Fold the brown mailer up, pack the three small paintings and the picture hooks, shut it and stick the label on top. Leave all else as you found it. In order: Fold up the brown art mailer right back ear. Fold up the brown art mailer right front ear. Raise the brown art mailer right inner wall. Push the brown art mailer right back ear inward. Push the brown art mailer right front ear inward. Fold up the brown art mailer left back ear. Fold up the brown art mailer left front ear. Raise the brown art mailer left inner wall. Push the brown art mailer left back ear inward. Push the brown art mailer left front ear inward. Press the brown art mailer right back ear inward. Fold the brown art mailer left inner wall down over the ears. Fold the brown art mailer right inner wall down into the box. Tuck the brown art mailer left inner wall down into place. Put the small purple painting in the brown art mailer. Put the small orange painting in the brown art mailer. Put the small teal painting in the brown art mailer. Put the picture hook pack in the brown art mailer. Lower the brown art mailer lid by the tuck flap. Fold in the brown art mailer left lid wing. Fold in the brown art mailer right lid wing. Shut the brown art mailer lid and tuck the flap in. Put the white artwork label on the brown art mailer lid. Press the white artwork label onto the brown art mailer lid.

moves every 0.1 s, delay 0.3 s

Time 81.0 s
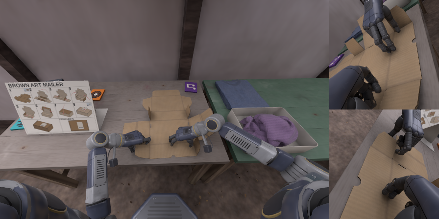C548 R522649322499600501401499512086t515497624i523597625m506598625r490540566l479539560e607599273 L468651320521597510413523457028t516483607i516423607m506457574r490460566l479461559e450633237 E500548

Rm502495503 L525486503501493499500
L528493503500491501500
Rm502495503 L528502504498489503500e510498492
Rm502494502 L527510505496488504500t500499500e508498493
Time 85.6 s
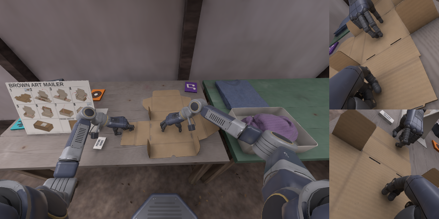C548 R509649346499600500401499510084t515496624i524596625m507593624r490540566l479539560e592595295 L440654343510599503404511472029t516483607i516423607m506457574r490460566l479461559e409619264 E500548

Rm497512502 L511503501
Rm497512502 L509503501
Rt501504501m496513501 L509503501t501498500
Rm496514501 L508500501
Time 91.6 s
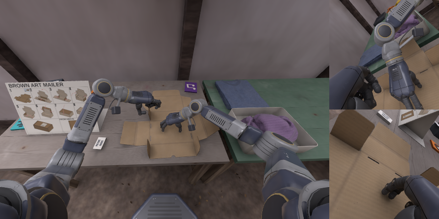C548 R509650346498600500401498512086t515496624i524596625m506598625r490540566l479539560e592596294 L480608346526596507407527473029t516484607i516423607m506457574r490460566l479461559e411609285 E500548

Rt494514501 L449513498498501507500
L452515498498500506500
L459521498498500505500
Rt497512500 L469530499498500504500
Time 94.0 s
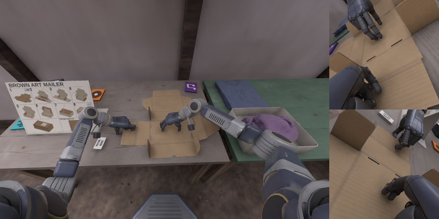C548 R509649346499600501400499510080t512500624i524596625m506594625r490540566l479539560e592595295 L443654344510599503404510472029t515484607i516423608m506457574r490460566l479461559e409619264 E500548

Rt511497501m499501502 L509493500500500498500
L509488500501500497500t502497499
Rm499503502 L509485500501500496500
Rm499504502 L511482500501501494500t502496498
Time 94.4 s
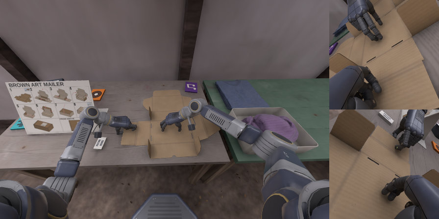C548 R509649346499600501400499510082t514498624i524596625m507593625r490540566l479539560e593595294 L445653343510599503404511472031t515485608i516422608m506457574r490460566l479461559e410619264 E500548

Rm499505502 L514480500501501493500
L517479500501500493500
Rt507500499m498506502 L516479501502499494500
L516482501502500494500
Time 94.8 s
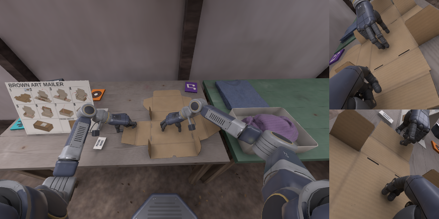C548 R509649346499600501400499510083t516497625i524596625m507593625r490540566l479539560e593595294 L447646344517598505405518473029t516483607i516422608m506457574r490460566l479461559e409619264 E500548

Rt506499499m498506502 L513485501501500495500e499499502
Rm498506501 L502485500t499501500
Rm498507501 L489490500
Rt506498500 L475513499499500502500
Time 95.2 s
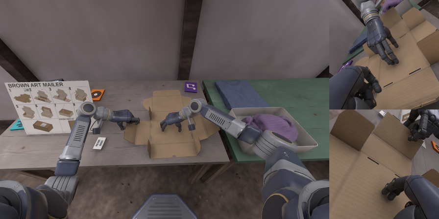C548 R509649346499600501400499510083t516498624i524596625m507594625r490540566l479539560e592595294 L454638344526596507407527474027t517482606i516422608m506457574r490460566l479461559e410619265 E500548

Rt505498500 L468536498499500504500t499501500
Rm498508502 L477544498499500504500
L492538499499500504500t500501500
Rm497509502 L506523501499500503500
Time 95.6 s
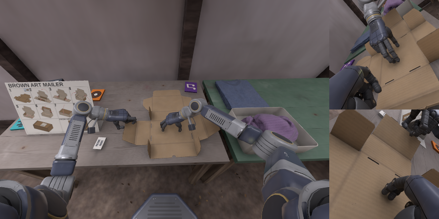C548 R509649346499600501400499510083t516498624i524596625m507595625r490540566l479539560e592595294 L447639344525597507407526473028t516482606i516422608m506457574r490460566l479461559e408618265 E500548

Rt505498500 L514509501e502501500
L517501502501500499500
Rt505497500m497510501 L517497502501500497500
L513490501501500496500
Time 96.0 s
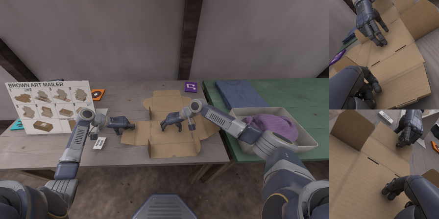C548 R509649346498600501401498510083t516498624i524596625m506595625r490540566l479539560e592595294 L444653343521598505406522473029t516483607i516422608m506457574r490460566l479461559e410620262 E500548

Rt504497500 L507482501501500497500
Rm498511500 L507474501501500497500
L511467501501500496500
Rm498512500 L517462501501500495500
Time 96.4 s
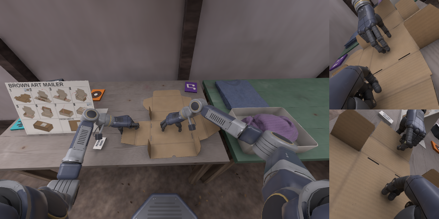C548 R509649346499600501401498510083t516498625i524596625m506595625r490540566l479539560e592595294 L450650344525597507407526473029t516483607i516422608m506457574r490460566l479461559e411621262 E500548

Rt504496499 L523460502501500495500
L531462502501500496500e497494513
L537466503501500496500
Rm499507501 L542473503501500496500
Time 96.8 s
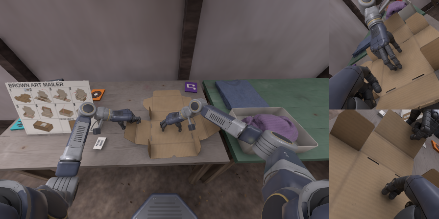C548 R509649346499600501401499510085t516498625i524596625m505598625r490540566l479539560e592595294 L456635344531595509409532474029t516483607i516422608m506457574r490460566l479461559e411620264 E500548

Rt503497500 L544479503501500497500
Rm500506502 L544488503501500498500
Rm500505502 L542494503500500497500
Rt503498500 L535499502500500497500
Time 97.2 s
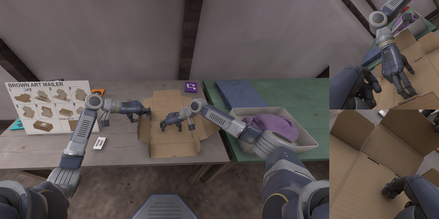C548 R509649346499600501401499510086t516497624i524596625m505599625r490540566l479539560e592595294 L473621345536593510411537474029t516484607i516422608m506457574r490460566l479461559e411618271 E500548

L526499502e505499506
Rt502498500m500504501 L516489501500500501500e499492511
L507478501500500503500e495486517
Rm500503501 L494473500499500507500t500501500
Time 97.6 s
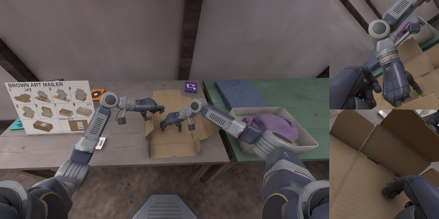C548 R509649346499600501401499511085t516498624i524596625m506599625r490540566l479539560e592595294 L489618346539592510412540475029t516483607i516422608m506457574r490460566l479461559e416617277 E500548

L486475500497500509500
Rm500502501 L489484500498500506500
Lt500499500
Rt501498500m500501501 Lt500499500
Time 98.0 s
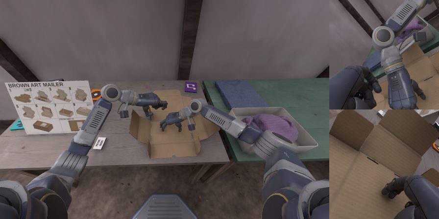C548 R509649346499600501401499511085t516498624i524596625m506599625r490540566l479539560e592595294 L490609346532594509409533474029t516484607i516422608m506457574r490460566l479461559e414612283 E500548

Rm500501502
Rt501499500
Rm500500502
hold
L501500500
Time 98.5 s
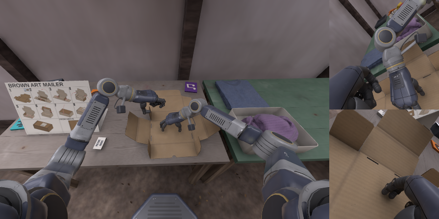C548 R509649346499600501401499511085t516497624i524596625m506598625r490540566l479539560e592595294 L488606346529596508408530474029t516483607i516422608m506457574r490460566l479461559e412608286 E500548

Rm500499502
Rt500499500
L501501500
Rm500498501
Lt500501501i500499502m500500501
Lt501506509i500492511m500498514
Rm501498502 Lt501515515i502482516m499487534
Lt499524515i506475512m499456547
Lt497522508i505481505m500446536
Rt500501500m501497502 Lt501515501i506491501m502451517
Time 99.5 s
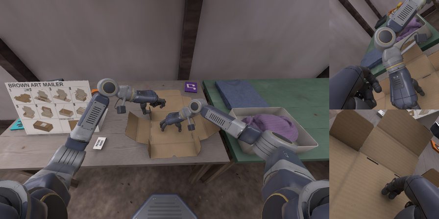C548 R509649346499600501401499511086t515496624i524596625m506598625r490540566l479539560e592595294 L488607346529595508408530474031t516485609i516420612m506457577r490460566l479461559e412608286 E500548

Lt500506499m501474502
Rt499501500 Lm501488499
Lt499499500i501502501m500500499
Rm501496502 L499501505500501501500t499491501i500512501m500510500
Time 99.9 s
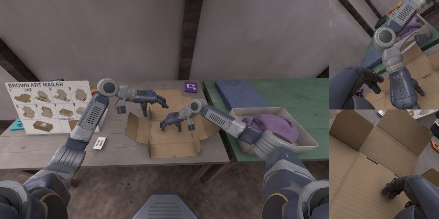C548 R509649346499600501401499511086t516497624i524596625m506598625r490540566l479539560e592595294 L488607346529595508408530474096t515510624i521394624m506405626r490460566l479461559e412608286 E500548

L497504511501502504500t499487501i500514501m500513500
L494507519503503507500t500485501i500512500m500513501
Rm501495502 L490509527504505509500t500487500i500510499m500512500
Rt499502501 L488510531504506510500t500488500i500511500m500512500
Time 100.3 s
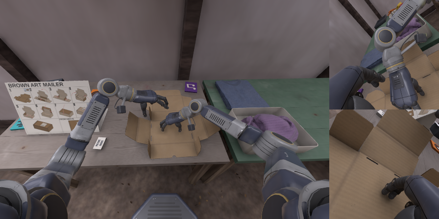C548 R509649346499600501401498511086t515497624i524596625m506598625r490540566l479539560e592595294 L488607347528596508408529474096t515509624i524398625m506398625r490460566l479461559e412607287 E500548

L488511531504506511500t500487500i500512500m500512500
L489511531504506511500t500488500i500513500m500512500
L489511531505506511500t500490500i500512500m500512500
Rm500495502 L491512526504505510500t500491500i500505500m500505500e505481515
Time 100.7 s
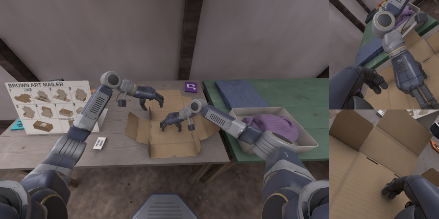C548 R509649346498600501401498511086t516496624i524596625m506598625r490540566l479539560e592595294 L483610357517598511403519482063t515492624i524415625m506415625r490460566l479461559e413601294 E500548

L493513520503504507500t500498500i500504500m500505500
Rt498503500m500494502 L496513513502502504500t500497500i500502500m500502500
L499514507t500498499
L501515504t501489498i499506499m500506498r500500497l500500498
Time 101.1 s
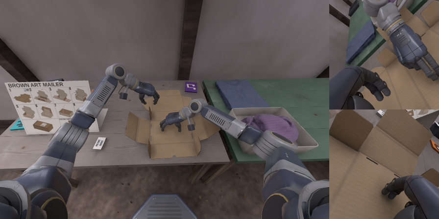C548 R509649346499600501401498511086t515497625i524596625m506597625r490540566l479539560e592595294 L478616370502599516400504491036t515479625i524429625m506429625r490460566l479461559e415592301 E500548

L500515504t500496499i500502499m500502499r500500499l500501500
Rm501493501 L500515503t500492499i500504499m500504499r500500498l500500498
L501516502t499505501i501497501m500497501r500500501l500500501
L501517501
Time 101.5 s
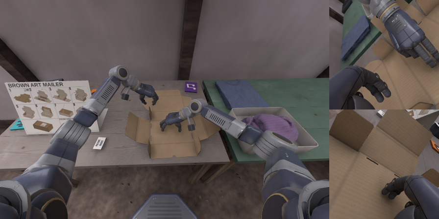C548 R509649346498600501401498511086t515496624i524596625m506598625r490540566l479539560e592595294 L476621374499599517400500493028t515475624i524431625m506431625r490460566l479461559e417592302 E500548

Rt498504500 L501519501i500497501
L501520500r500500501
L501519500
Rm502492502 L501517500
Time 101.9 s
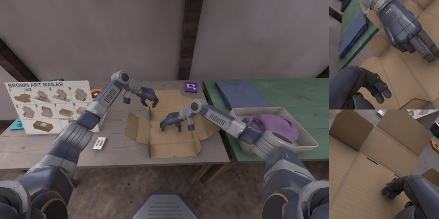C548 R509649346499600501401499511086t515496624i524596625m506597625r490540566l479539560e592595294 L476628375499598517400500493027t515473624i524432625m506432625r490460565l479461559e418595301 E500548

Rt498505501 L501513500
L501508500
hold
Rt498505501m501491502
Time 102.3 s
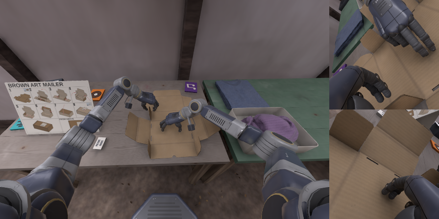C548 R509649346499600501401499511086t515496624i524596625m506598625r490540566l479539560e592595294 L476636375499599517400500493030t515476624i524431626m506431625r490460566l479461559e420598300 E500548

hold
Rt498506501
hold
Rm501490502
hold
L500499500
hold
Rt497507501
Rm501489502
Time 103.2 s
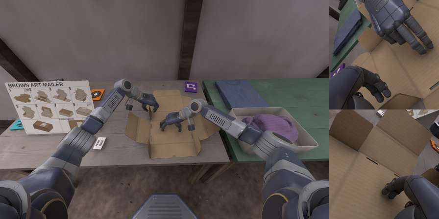C548 R509649346498600501401498512086t515496624i524596625m506598625r490540566l479539560e592595294 L476638375499598517400500493030t515476624i524431626m506431625r490460566l479461559e420599299 E500548

Lt500495500i500506500m500504500
hold
Li500506500m500505500
Lt500496500i500506500m500505500
Rm501488501 Lt500496500i500506500m500504500
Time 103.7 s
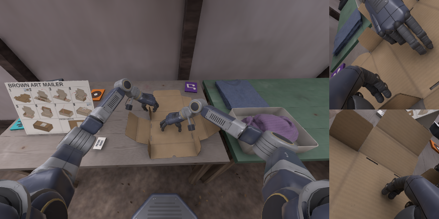C548 R509649346498600501401498512086t515497624i524596625m506598625r490540566l479539560e592595294 L476638375499598517400500493026t515474624i524433626m506433625r490460566l479461559e420599299 E500548

Li500506499m500505500
Lt500496500i500506499m500505500
Lt500496500i500506500m500505500
Lt500496500m500505500
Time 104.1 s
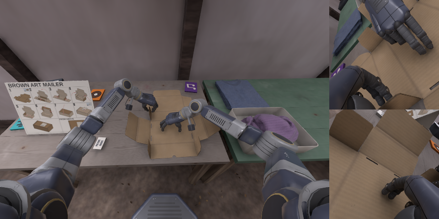C548 R509649346498600501401498512086t515496624i524596625m506597625r490540566l479539560e592595294 L476638375499598517400500493014t515469624i524441626m506438625r490460566l479461559e420599299 E500548

Lt500496500i500505500m500505500
Rt497508501 Lt500496500m500505500
Rm501488501 Lt500499500i500502500m500500499
Lt501488495i498506497m500504497r500500498l500500499
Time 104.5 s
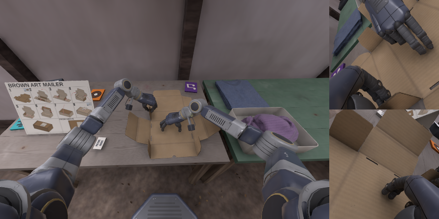C548 R509649346498600501401498512086t515496624i524596625m506597625r490540566l479539560e592595294 L476638375499598517400500493004t515465624i524447626m506444625r490460566l479461559e420599299 E500548

Lt503477489i496512494m499509494r500500497l500500497
Lt504471485i495515492m499512493l501500497
Lt504473487m499511494r500500497
Rm501487501 L501500501t504474488i498516492r500500497l501499498
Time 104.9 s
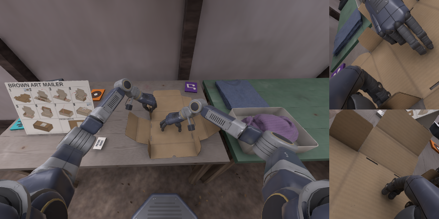C548 R509649346498600501401498512086t515496624i524596625m506597625r490540566l479539560e592595294 L476638375499598517400500493000t515462624i524448626m506448624r490460565l479461559e420599299 E500548

Rt497509501 Li502517493l501500498
L501500501500500500500r500500497l500500498
L501499500t503474488i499515493r500500497l500500498
Rt496509501 L501498496502500500500
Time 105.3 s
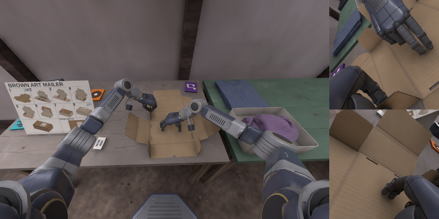C548 R509649346498600501401498512086t515496624i524596625m506597625r490540566l479539560e592595294 L476638375499599517400500493000t515461623i519449625m505449623r490460562l479460556e420599299 E500548

L501496492505500500500r500499498l500499498e490505491
L501493488508500501500
L502492484510500501500
L503493479512500501500r499499498l500499499
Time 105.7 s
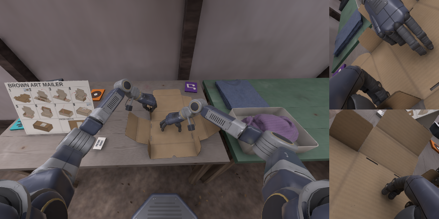C548 R509649346498600501401498512086t515496624i524596625m506597625r490540566l479539560e592595294 L476638374500598520400501493000t515461623i522449625m506449623r491460559l479460553e419599298 E500548

Rt496510501 L504494476513500501500
Rm499487501 L504496473514500501500
L504500472515500501500t503473487r500498499
L504505471514501501500
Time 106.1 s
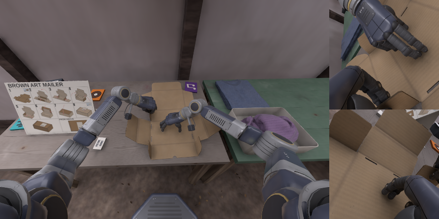C548 R509649345498600501401498511086t515495624i524596625m508596625r490540566l479539560e593595293 L477635368498593536400500493000t515461623i522449625m505449623r490459557l478459552e414605290 E500548

Rt497511501 L504509472513501501500
L504514474513500501500e511527452
L504517476513500501500
Rt497512501 L503518480511500502500
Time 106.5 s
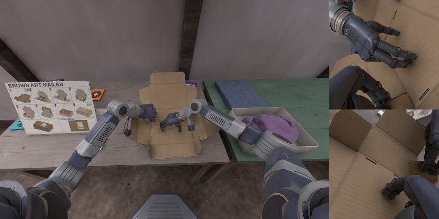C548 R509650346498600501401498511086t514495624i524596625m507596625r490540566l479539560e592596294 L478635358497582556400501493000t513461623i522449625m505449623r490457556l478459551e412616274 E500548

Rm499488502 L503518485509500502500
L502516490506500501500
Rt498512501 L501512495503501501500t507473487m500509496
Rt498512501 L500503502496501501500
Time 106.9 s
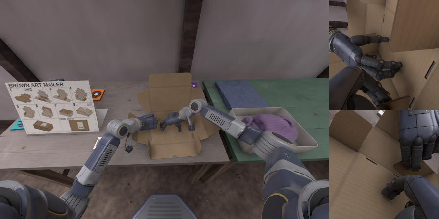C548 R509649346498600501401498511086t514496624i524596625m507596625r490540566l479539560e592596294 L478639351496569572400501493000t512461623i522449625m505449622r490457556l478459551e420627253 E500548

L500495509490500500500
Rt499511501 L500490513488500499500
Rt499512501m500486501 L499488519485500499500
L499486526481501499500
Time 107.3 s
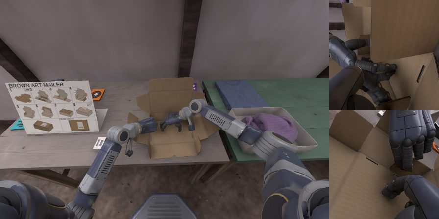C548 R509649346498600501401498511085t514497624i524596625m506597625r490540566l479539560e592596295 L478640350495568574400500493000t512461623i522449625m507449623r490457556l478459551e426630246 E500548

L500488523486500499500
L501494512494500500500
Rt499513502
Rt499514502 Lm498511494
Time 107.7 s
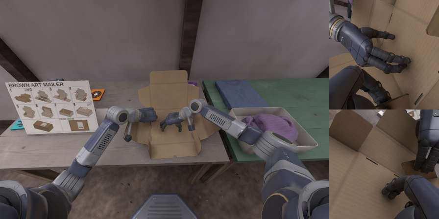C548 R509649346498600501401498511086t514496624i524596625m506597625r490540566l479539560e592596294 L478635357497582557400500493000t513461623i522449625m507449624r490457556l478459551e414620268 E500548

Lt505476490i497513494m498510494
L501499500500500500500t502488496i499506498m499504498
L501499501t501500500i501500500m501500500
L501498502499500500500t501502500i501498500m501498500
